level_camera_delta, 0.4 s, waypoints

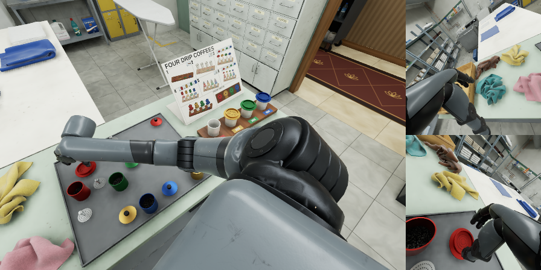R -475 591 354, -3 100 0, -98 -2 19, 57, tips 17 9 124, 27 83 124, 6 83 124, -13 40 67. L -586 295 -209, 1 100 0, 89 0 -46, 96, tips 17 13 122, 29 -106 123, 6 -107 125, -18 -107 121. Base. Head -52 50. Camera 659, 0 77 64, 100 0 0

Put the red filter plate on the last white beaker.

R502537503500500500501t500499500i500500500r500501499 L500500500
